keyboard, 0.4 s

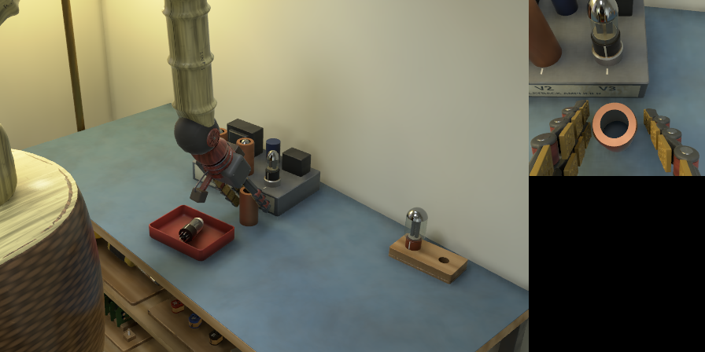R -18 804 1325, 35 81 48, 81 0 -59, 60. Camera 1658, 1 49 87, 100 -1 0

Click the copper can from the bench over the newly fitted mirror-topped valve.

> x32
